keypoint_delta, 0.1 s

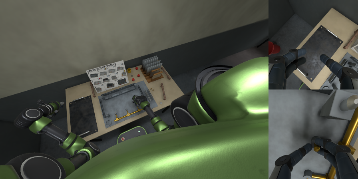R 20 960 348, -1 100 0, 65 1 -76, 6, tips 0 -11 145, 12 12 147, -12 13 147. L -556 647 187, -40 90 18, 53 7 85, 30, tips 0 24 146, 12 -23 147, -12 -23 147. Base. Camera 1003, 0 88 48, 100 0 0

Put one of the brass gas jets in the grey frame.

R499501499494500508509500491t500493500i500506500m500506500 L500500500502500503497500496t500500500i500500499m500500499 B500500500
